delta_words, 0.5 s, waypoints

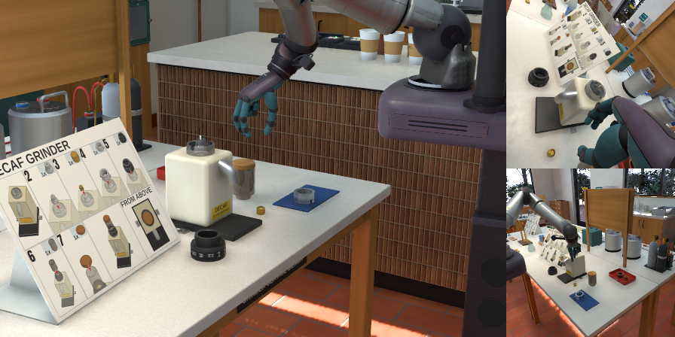R 12 467 1783, 0 100 0, -95 0 -33, 34, tips 15 22 124, 24 71 125, 6 72 125, -10 40 66, -21 39 60. Base. Camera 675, 0 30 95, 100 -1 0

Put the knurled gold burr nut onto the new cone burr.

R right 12 down 159 away 4 cw 21 tipright 1 open 1t500500500i500501500m500501500r500500500l500500499 B500500500
